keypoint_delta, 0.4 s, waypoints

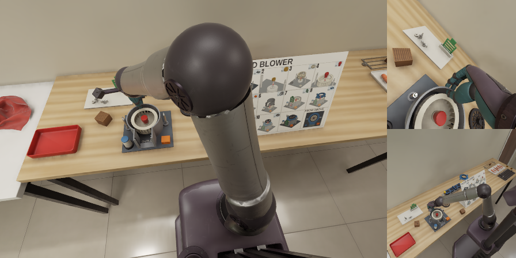R -220 562 455, 3 100 -6, -32 7 95, 1, tips 14 40 124, 25 55 126, 6 56 125, -10 43 56, -22 42 51. Base. Camera 646, 0 86 52, 100 0 0

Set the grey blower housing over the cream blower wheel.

R500498499507499482494502520t500487501i499507499m500506501r500498506l501497504 B500500500
